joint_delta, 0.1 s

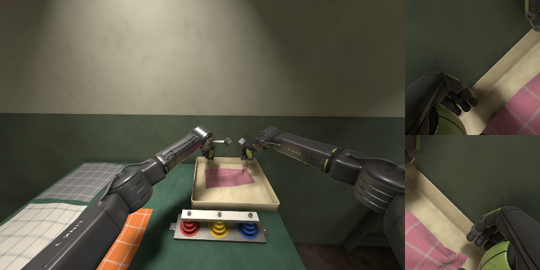R joints 97 31 -103 61 -94 49 -156, 691 -197 879, 1 2 -100, 98 20 2, 41, tips 15 19 125, 21 75 126, 4 75 125, -13 75 122, -27 77 109. L joints 82 0 -67 44 49 -67 32, 690 -16 878, 0 -1 -100, -98 20 -1, 40, tips 15 -19 124, 21 -74 126, 4 -74 126, -12 -75 122, -28 -77 109. Torso joints 306. Base. Camera 116 2 1306, 90 4 -44, 4 -100 0

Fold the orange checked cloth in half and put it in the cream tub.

R511498506496508515492499t500499500i500500500m500501501r500499500l500500500 L512499506500504487496499t500500500i500500500m500500500r500500500l500500500 B500500500
